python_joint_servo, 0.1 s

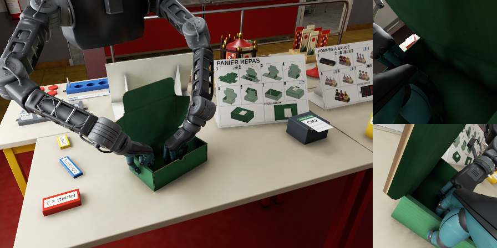R joints 56 43 -77 73 106 -58 -78, 549 -205 848, 4 -2 -100, -4 100 -2, 8, tips 17 39 123, 23 62 124, 6 62 123, -10 43 53. L joints 75 0 -120 43 -36 48 93, 553 -56 816, 1 3 -100, 24 97 3, 24, tips 16 -26 124, 24 -65 124, 6 -66 124, -10 -40 65. Torso joints 422. Base. Camera 1238 -548 1474, -67 53 -51, 63 77 -3
right.servo_j([0.984, 0.754, -1.351, 1.280, 1.852, -1.015, -1.367])
right.gripper.move(0.008)
right.move_thumb(0.017, 0.039, 0.123)
right.move_index(0.023, 0.062, 0.124)
right.move_middle(0.006, 0.062, 0.123)
right.move_ring(-0.010, 0.043, 0.053)
left.servo_j([1.303, 0.005, -2.102, 0.752, -0.620, 0.831, 1.626])
left.gripper.move(0.024)
left.move_thumb(0.016, -0.026, 0.124)
left.move_index(0.024, -0.065, 0.124)
left.move_middle(0.006, -0.066, 0.124)
left.move_ring(-0.010, -0.040, 0.065)
torso.move(0.422)
base.move(0.000, 0.000, 0.000)

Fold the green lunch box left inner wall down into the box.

right.servo_j([0.971, 0.741, -1.358, 1.252, 1.860, -1.028, -1.365])
right.gripper.move(0.000)
right.move_thumb(0.017, 0.050, 0.119)
right.move_index(0.023, 0.060, 0.123)
right.move_middle(0.006, 0.060, 0.122)
right.move_ring(-0.010, 0.043, 0.056)
left.servo_j([1.295, 0.008, -2.115, 0.758, -0.629, 0.814, 1.630])
left.gripper.move(0.027)
left.move_thumb(0.015, -0.027, 0.124)
left.move_index(0.023, -0.067, 0.126)
left.move_middle(0.006, -0.068, 0.125)
torso.move(0.420)
